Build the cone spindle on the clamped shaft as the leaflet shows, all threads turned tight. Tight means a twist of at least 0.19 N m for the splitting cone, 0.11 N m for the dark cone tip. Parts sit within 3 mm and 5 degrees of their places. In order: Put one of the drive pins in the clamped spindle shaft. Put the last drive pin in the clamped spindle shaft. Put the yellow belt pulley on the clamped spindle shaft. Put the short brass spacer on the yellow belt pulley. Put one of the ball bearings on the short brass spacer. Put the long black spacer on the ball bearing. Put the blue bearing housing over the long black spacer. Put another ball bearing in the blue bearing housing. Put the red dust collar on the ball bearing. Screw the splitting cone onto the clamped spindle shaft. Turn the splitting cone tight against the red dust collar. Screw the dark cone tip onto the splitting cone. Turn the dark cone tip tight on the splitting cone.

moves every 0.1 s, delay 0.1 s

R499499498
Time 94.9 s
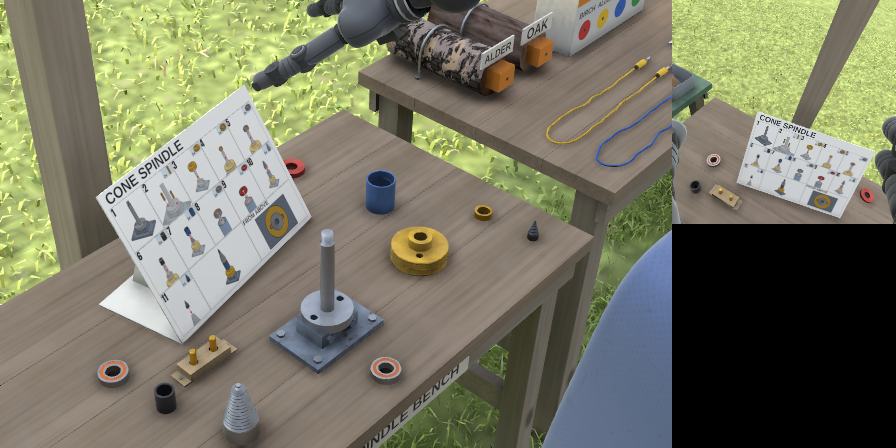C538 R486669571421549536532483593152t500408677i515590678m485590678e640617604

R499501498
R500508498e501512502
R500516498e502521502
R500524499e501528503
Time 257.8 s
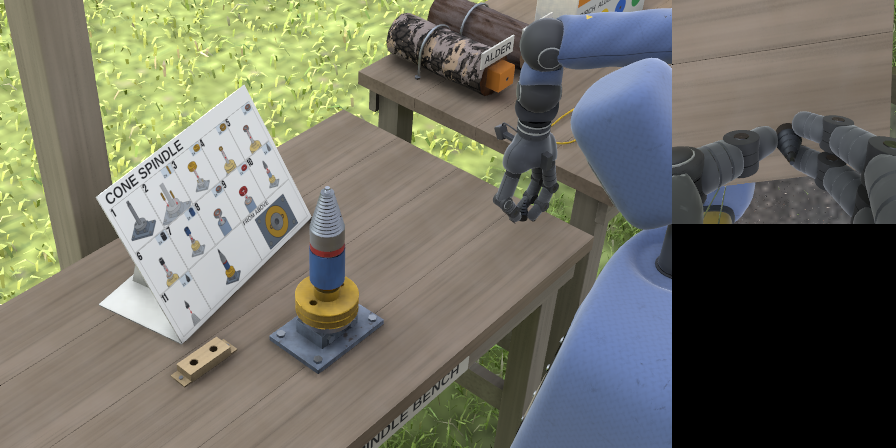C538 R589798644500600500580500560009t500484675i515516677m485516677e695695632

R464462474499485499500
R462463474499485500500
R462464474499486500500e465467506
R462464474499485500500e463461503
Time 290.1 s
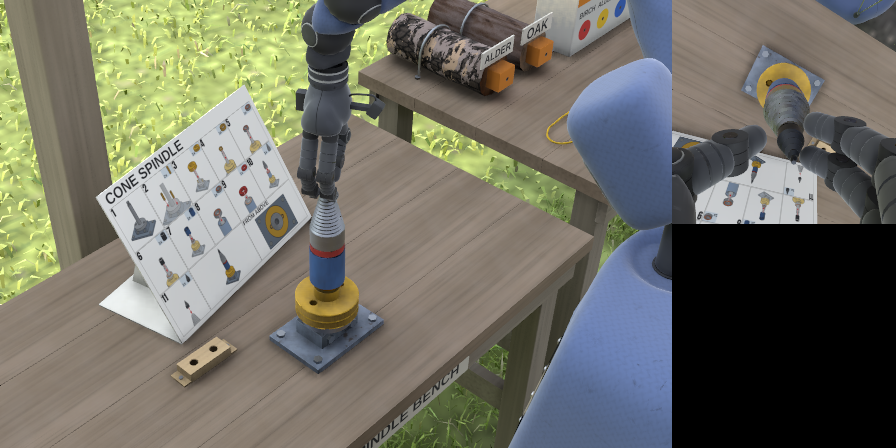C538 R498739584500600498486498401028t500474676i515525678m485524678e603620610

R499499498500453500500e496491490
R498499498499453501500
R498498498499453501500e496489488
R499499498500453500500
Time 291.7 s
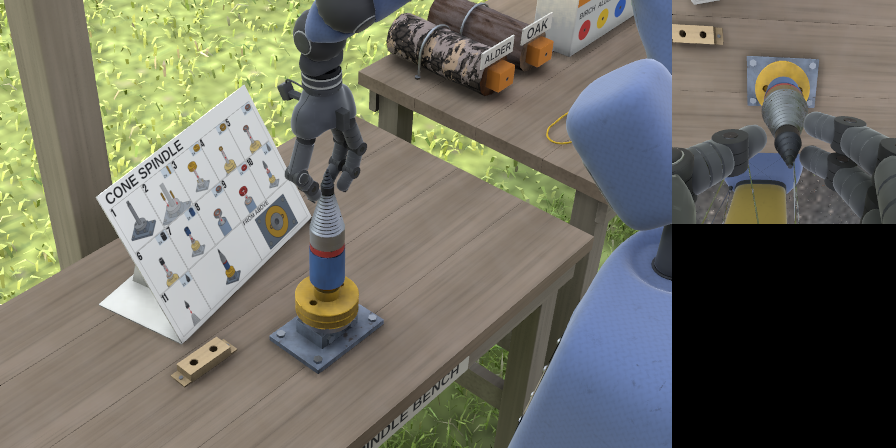C538 R498740583501600502556498583028t500474676i515525678m485524678e599607595

R502498497500455500500t500501500i500499500m500498500e502503505
R502499498500460500500t500509500i500491500m500490500e503513517
R502500500499467500500t500502500i500498500m500498500e504520525
R501499500500478500500m500499500e502516519
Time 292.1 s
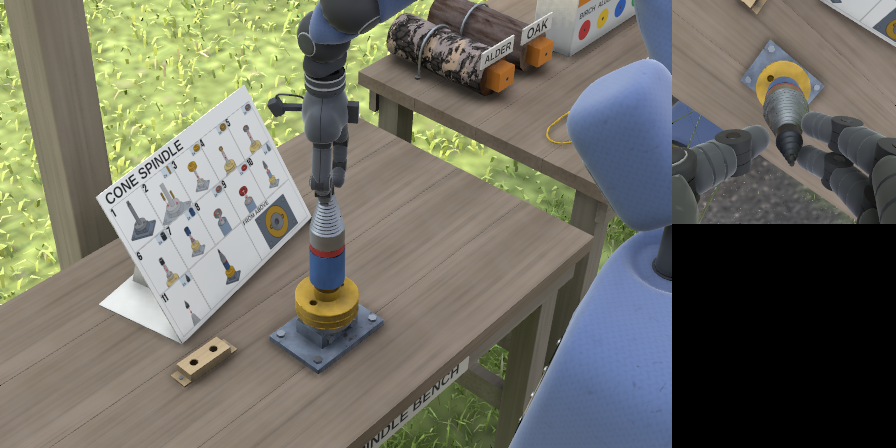C538 R498740582500600503506497600019t500479676i515521678m485520678e600608597

R500499498t500504500i500496500m500496500
R500498497500498500500t500504500i500496500m500495500
Ri500496500m500495500
R500499498t500501500i500499500m500499500
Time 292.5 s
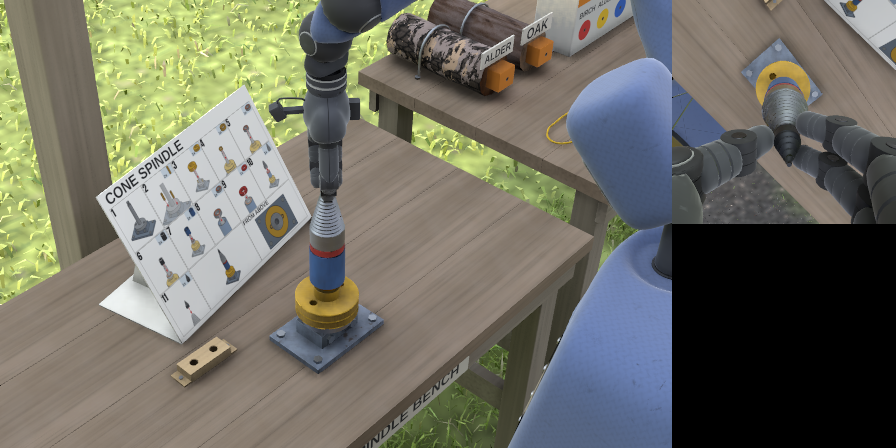C538 R498740582500600502492498600014t500481676i515518678m485517678e601612601

R499499499500509500500t500506498i500496499m500495498
R499499499500520500500t500509496i500494497m500492496
R499499499501531499500t500509496i500494497
R498499499501539499500t500510496i500494498m500491497e495508507
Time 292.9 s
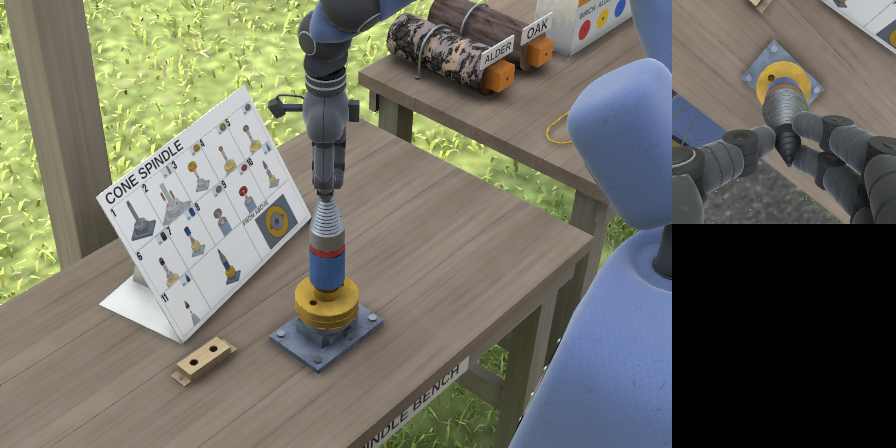C538 R498740582500600502511498599010t500482676i515515677m485516678e600613603

R498498499501544500500t500512495i500494498m500490497
R498498499501545500500t500514494i500492497m500488496
R498499500500545500500t500516493i500490496m500486494e497512511
R498498500500545500500t500518492i500488495m500484493
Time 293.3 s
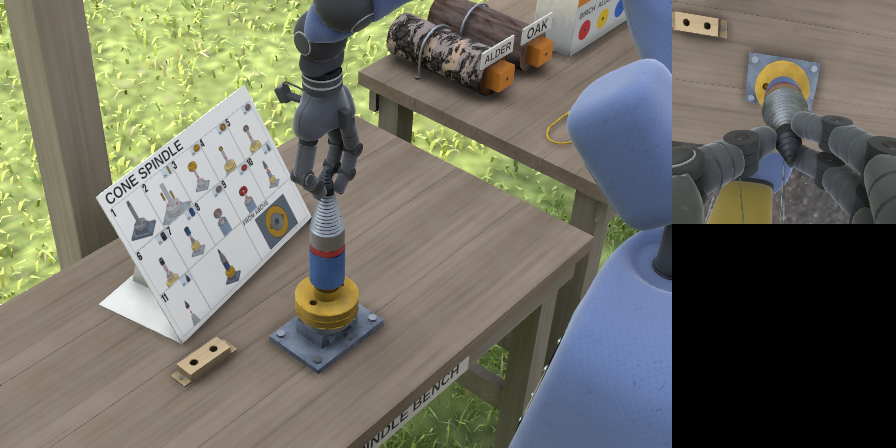C538 R498740582502600502567497574009t500484675i515515677m485515678e599617606

R499498501501545500500t500519491i500487495m500483493
R499498501501545500500e499512510
R499498501501545500500
R500498501501545500500
